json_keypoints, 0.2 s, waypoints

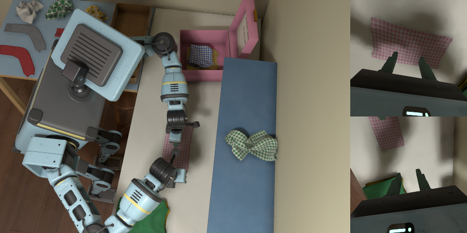R 518 -228 993, 20 18 -96, 98 0 21, 39. L 487 0 856, 1 1 -100, -1 -100 -1, 56. Base. Camera 578 -639 2399, -7 43 -90, 99 13 -1
{"right": {"points": [493.3, -248.9, 1108.7, 489.1, -227.9, 987.0, 546.4, -227.8, 999.2]}, "left": {"points": [485.5, -1.1, 975.9, 486.4, -38.1, 855.5, 487.5, 37.9, 856.2]}, "base": [0.0, 0.0, 0.000]}

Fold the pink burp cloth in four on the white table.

{"right": {"points": [493.1, -248.3, 1108.6, 488.7, -227.7, 986.9, 546.0, -227.7, 998.9]}, "left": {"points": [485.6, -1.0, 971.9, 486.3, -38.0, 851.6, 487.7, 38.0, 852.2]}, "base": [-0.1, 0.0, 0.000]}
